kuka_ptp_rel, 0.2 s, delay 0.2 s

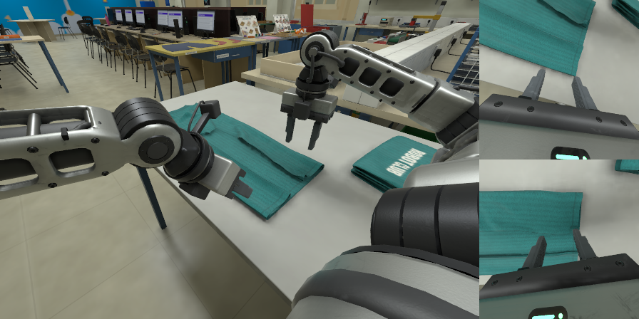R joints 138 96 -121 108 -89 107 93, 320 -475 901, 0 0 -100, -98 -18 0, 50. L joints 102 -7 -96 93 94 -45 21, 318 -245 898, 1 -60 -80, -99 -13 8, 51. Torso joints 288. Base. Head -43 37. Camera 104 -59 1175, 58 -54 -60, -68 -73 0

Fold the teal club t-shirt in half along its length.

R: PTP_REL {A1 -0.61, A2 1.43, A3 0.25, A4 -0.75, A5 -1.28, A6 -0.28, A7 -0.32}
L: PTP_REL {A1 -1.05, A2 -2.57, A3 -0.68, A4 -2.22, A5 -1.74, A6 1.23, A7 -0.28}
